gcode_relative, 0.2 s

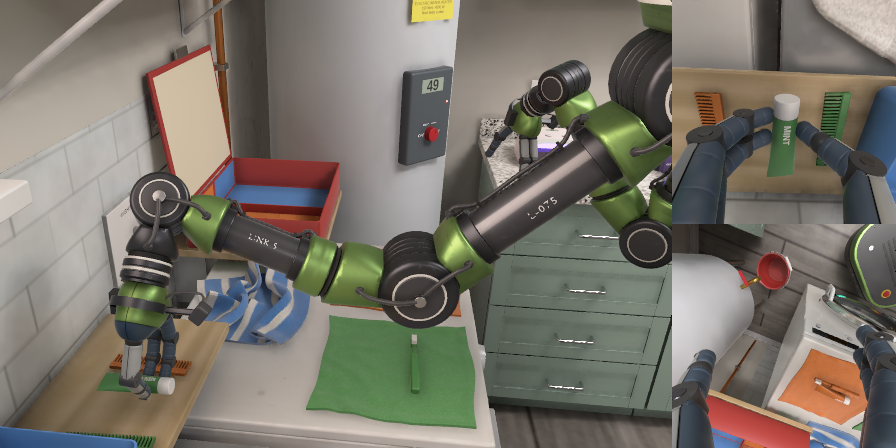R 483 -213 193, 21 1 -98, -87 47 -18, 126, tips 0 -75 146, 12 74 147, -12 74 147. L 518 673 106, 4 3 -100, -55 83 1, 19, tips 0 19 145, 12 -17 147, -12 -18 147. Base. Camera -85 963 628, 62 -67 -42, -73 -68 1

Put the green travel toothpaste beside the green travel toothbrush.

T2 G91 G1 X-6.9 Y-15.6 Z0.5 A0.8 B-0.4 C-4.2 S4.3
